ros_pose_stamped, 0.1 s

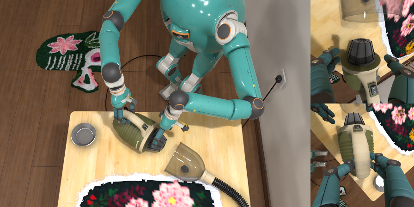R 608 173 178, 9 37 -92, 97 18 17, 16, tips 0 -17 144, 12 18 146, -12 16 145. L 554 310 128, 34 -2 -94, 92 23 33, 106, tips 0 62 145, 12 -61 146, -12 -61 146. Camera 878 610 1354, -30 -31 -90, -72 70 0
right_pose: {position: {x: 0.6082, y: 0.1730, z: 0.1784}, orientation: {x: -0.616, y: -0.764, z: -0.176, w: 0.083}}
right_gripper: {position: 0.0162}
right_thumb: {thumb_x: 0.0000, thumb_y: -0.0165, thumb_z: 0.1440}
right_index: {index_x: 0.0115, index_y: 0.0177, index_z: 0.1460}
right_middle: {middle_x: -0.0115, middle_y: 0.0159, middle_z: 0.1455}
left_pose: {position: {x: 0.5541, y: 0.3101, z: 0.1280}, orientation: {x: 0.614, y: 0.771, z: 0.100, w: 0.139}}
left_gripper: {position: 0.1061}
left_thumb: {thumb_x: 0.0000, thumb_y: 0.0621, thumb_z: 0.1454}
left_index: {index_x: 0.0115, index_y: -0.0608, index_z: 0.1465}
left_middle: {middle_x: -0.0115, middle_y: -0.0615, middle_z: 0.1464}

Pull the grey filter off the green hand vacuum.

right_pose: {position: {x: 0.6074, y: 0.1724, z: 0.1816}, orientation: {x: -0.616, y: -0.763, z: -0.176, w: 0.084}}
right_gripper: {position: 0.0016}
right_thumb: {thumb_x: 0.0000, thumb_y: 0.0065, thumb_z: 0.1330}
right_index: {index_x: 0.0115, index_y: -0.0047, index_z: 0.1366}
right_middle: {middle_x: -0.0115, middle_y: -0.0024, middle_z: 0.1376}
left_pose: {position: {x: 0.5531, y: 0.3099, z: 0.1280}, orientation: {x: 0.614, y: 0.770, z: 0.100, w: 0.140}}
left_gripper: {position: 0.1045}
left_thumb: {thumb_x: 0.0000, thumb_y: 0.0597, thumb_z: 0.1454}
left_index: {index_x: 0.0115, index_y: -0.0585, index_z: 0.1464}
left_middle: {middle_x: -0.0115, middle_y: -0.0589, middle_z: 0.1464}
